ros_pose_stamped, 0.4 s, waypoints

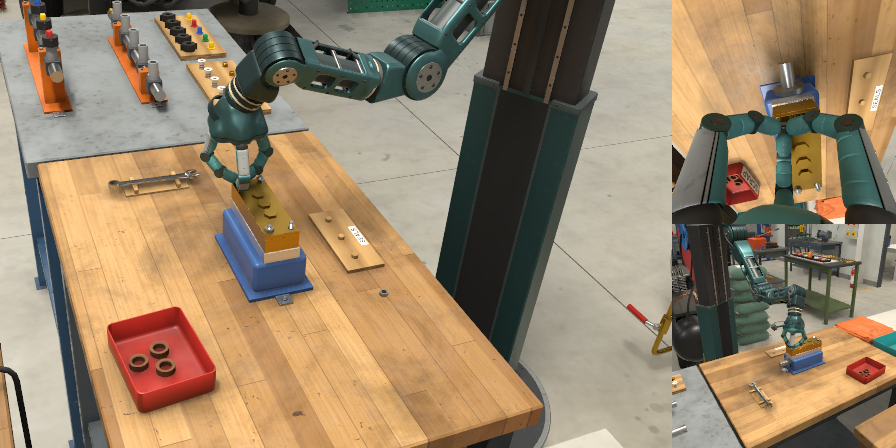R 530 -251 118, -4 4 -100, -30 95 5, 8, tips 0 -13 136, 10 6 136, -10 6 137. Base. Camera 1417 469 807, -72 -43 -55, -56 82 9
pose: {position: {x: 0.5299, y: -0.2513, z: 0.1184}, orientation: {x: 0.153, y: -0.988, z: -0.025, w: 0.018}}
gripper: {position: 0.0079}
thumb: {thumb_x: 0.0000, thumb_y: -0.0129, thumb_z: 0.1363}
index: {index_x: 0.0104, index_y: 0.0060, index_z: 0.1363}
middle: {middle_x: -0.0102, middle_y: 0.0059, middle_z: 0.1368}
base: {forward: 0.0000, left: 0.0000, turn_left: 0.000}

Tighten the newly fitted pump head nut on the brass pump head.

pose: {position: {x: 0.5303, y: -0.2516, z: 0.1179}, orientation: {x: -0.318, y: -0.947, z: -0.029, w: 0.006}}
gripper: {position: 0.0155}
thumb: {thumb_x: 0.0000, thumb_y: 0.0098, thumb_z: 0.1164}
index: {index_x: -0.0164, index_y: -0.0099, index_z: 0.1045}
middle: {middle_x: 0.0168, middle_y: -0.0101, middle_z: 0.1039}
